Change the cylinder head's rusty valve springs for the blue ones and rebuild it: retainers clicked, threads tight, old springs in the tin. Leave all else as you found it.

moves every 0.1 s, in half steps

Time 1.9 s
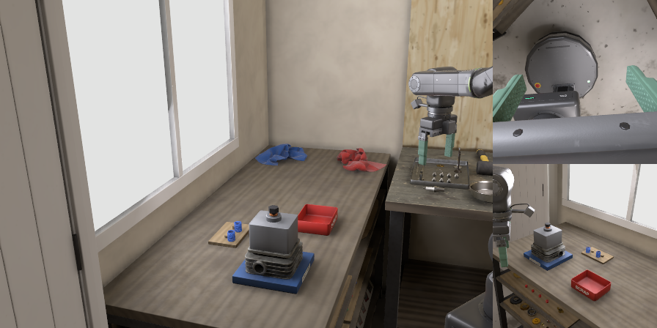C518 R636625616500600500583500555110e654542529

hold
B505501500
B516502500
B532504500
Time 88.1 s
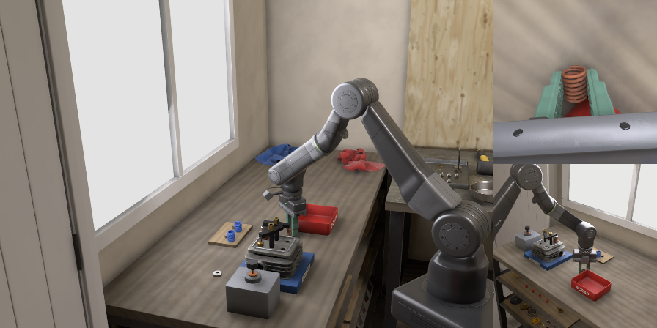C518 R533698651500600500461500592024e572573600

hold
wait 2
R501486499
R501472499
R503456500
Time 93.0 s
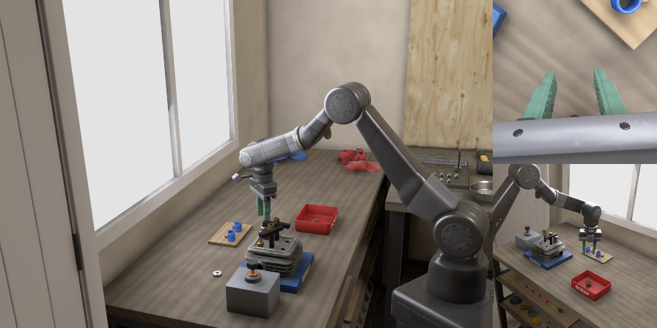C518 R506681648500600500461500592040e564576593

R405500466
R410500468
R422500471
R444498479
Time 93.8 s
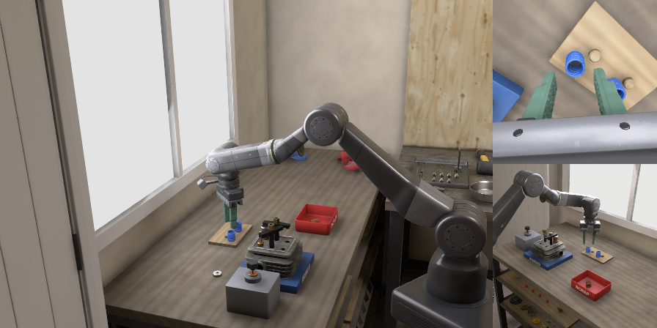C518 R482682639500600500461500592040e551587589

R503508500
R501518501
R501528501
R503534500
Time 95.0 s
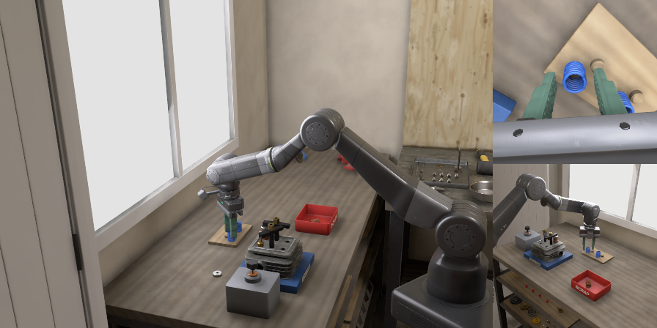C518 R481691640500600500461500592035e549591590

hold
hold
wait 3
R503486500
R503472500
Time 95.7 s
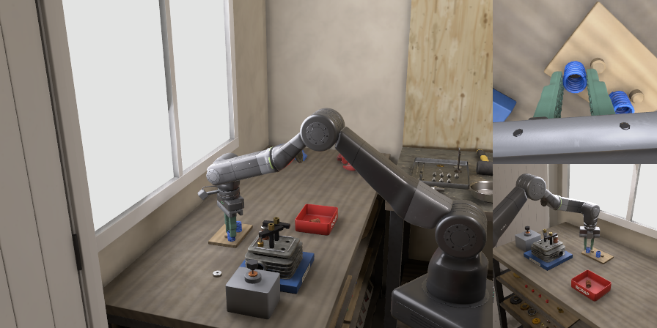C518 R482690640500600500461500592025e549591590

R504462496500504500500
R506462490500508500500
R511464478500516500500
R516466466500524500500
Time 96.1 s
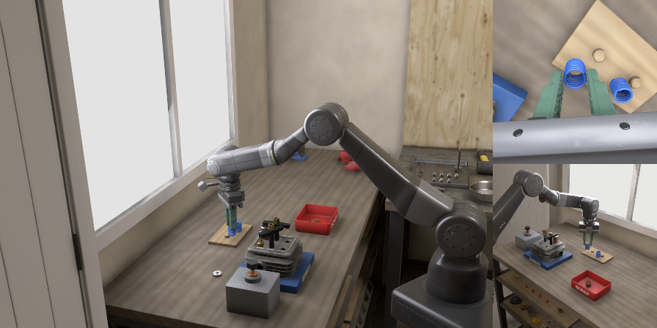C518 R482683638500600500466500594026e552586588

R520462456500530500500
R524458452500536500500
R525456450500538500500
R525456450500538500500
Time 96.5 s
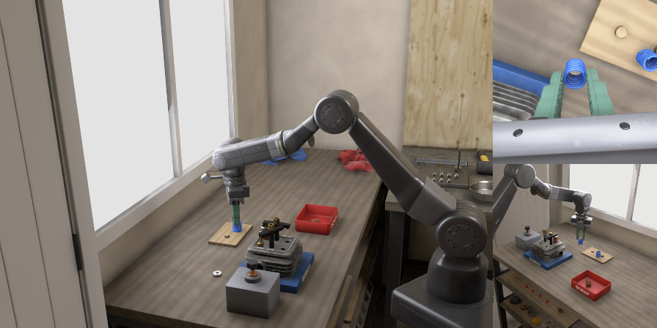C518 R486675629500600500489500599025e558576581

R525458450500538500500
R525458450500538500500
R524456449500538500500
R525456450497538500500
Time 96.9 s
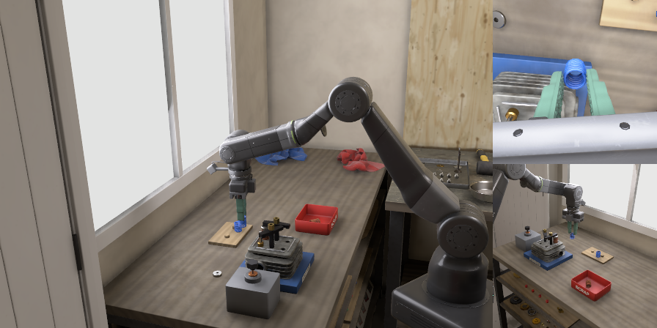C518 R492665617500600501522499598025e565567574

R525458450497538500500
R525458450500538500500
R524458449500536500500
R524460449500536500500
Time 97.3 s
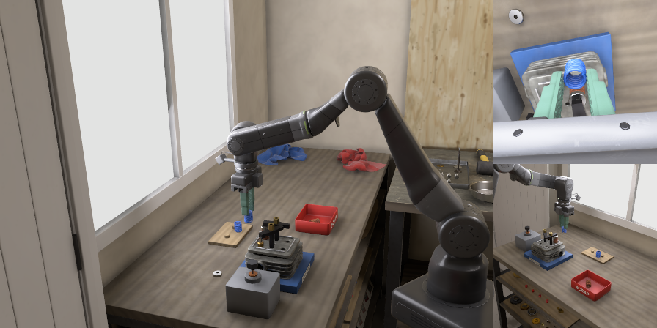C518 R496658607500600500545500589025e573560568

R525466450500538500500
R525470450500538500500
R524476452500536500500
R523484456499534499500
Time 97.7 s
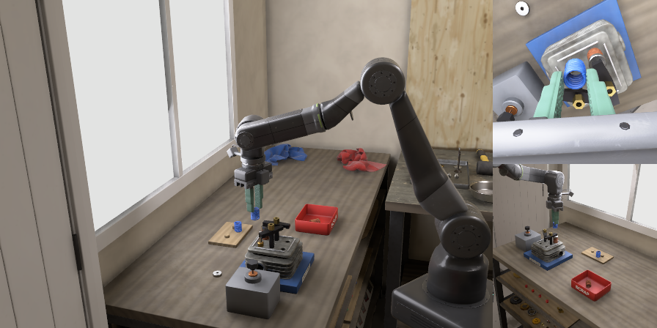C518 R502650595500600501571500571025e580555562

R518502465499528499500
R514520475500520500500
R508528485
R504526496499502501500
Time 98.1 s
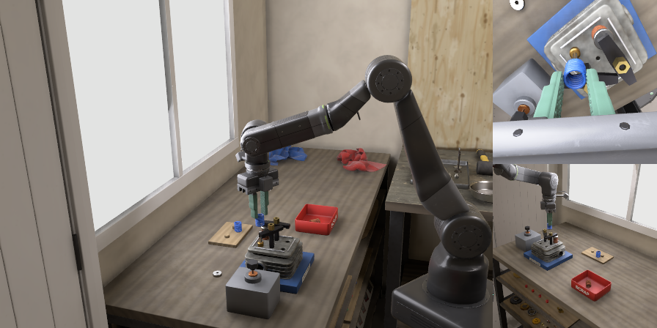C518 R504653589500600500581499559025e582554560

R503516500
hold
hold
R503506500
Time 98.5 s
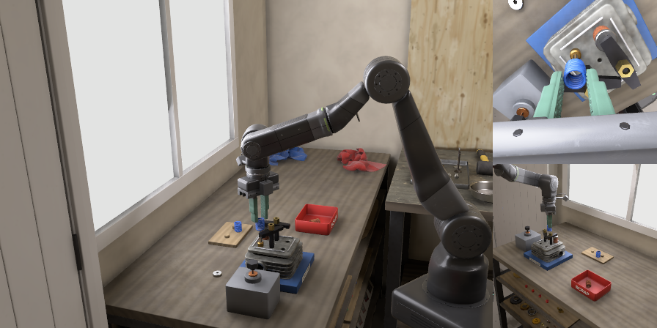C518 R504656589500600500581500559025e581554560

R504516501
R504528501
R503532500
R503532500
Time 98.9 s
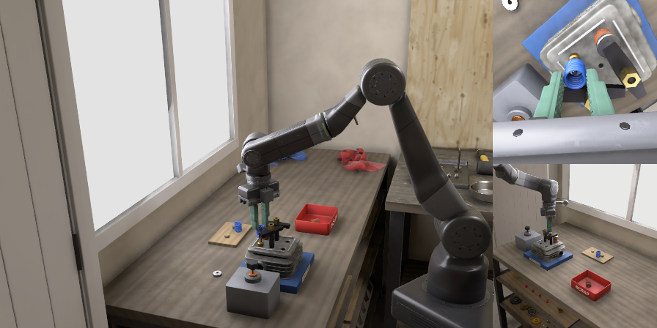C518 R504661589500600500581500559025e579556561

R503528500
R503524500
R503520500
R503516500
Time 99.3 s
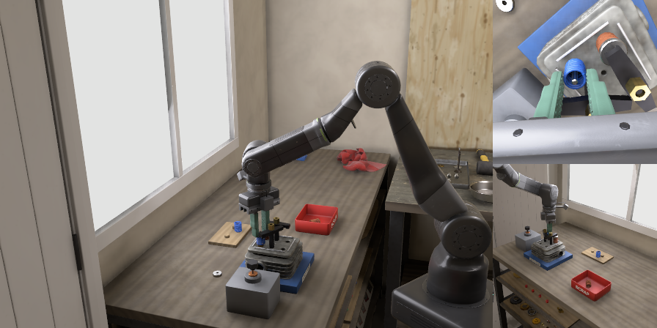C518 R504668589500600500581500559025e576557561

R503512500
hold
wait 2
R503500500500502500512
hold
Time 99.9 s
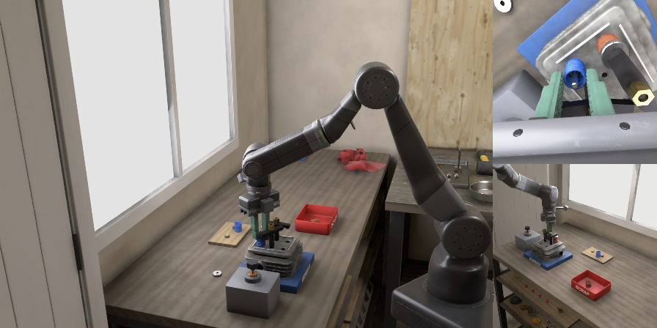C518 R504669589500600500581500559025e576558561

hold
hold
hold
hold
R501490499
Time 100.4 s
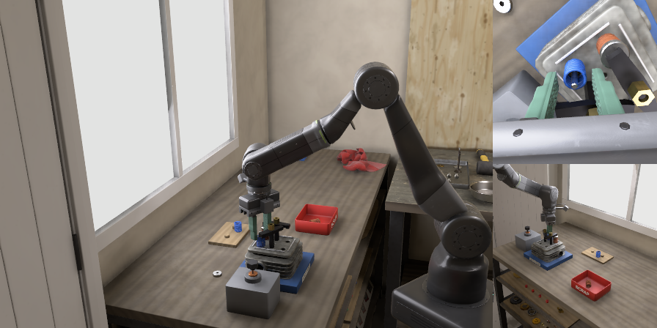C518 R505669589500600500581500558037e575558561

R501478499
R501462501
R501446501
R494442500
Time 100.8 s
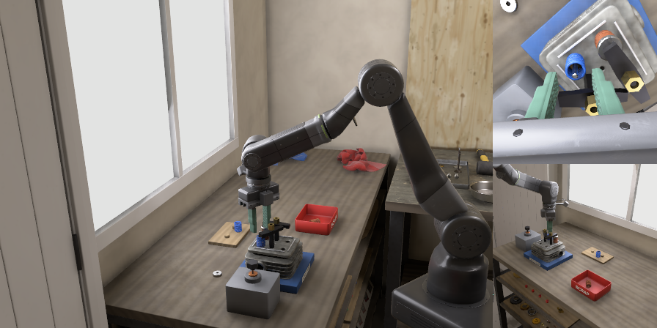C518 R504663589500600500581500558037e579556561

R479454500
R457482500
R438516501
R429548501
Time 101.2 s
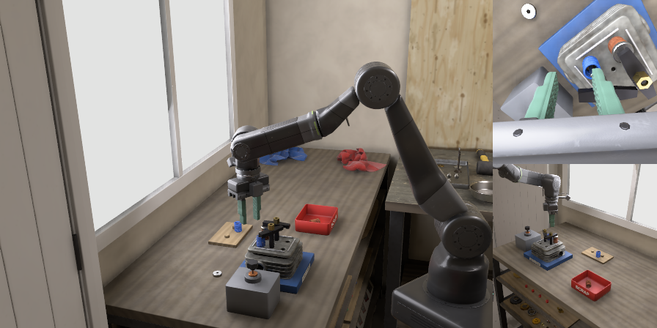C518 R495658589500600500581500558037e574559561

R434574502
R441586501
R445590502
R449586500
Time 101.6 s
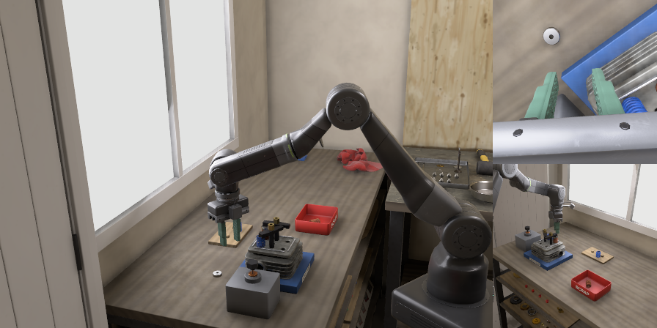C518 R483673590501600500581500558037e557572563

R452580500
R463564499
R476542500
R489520501
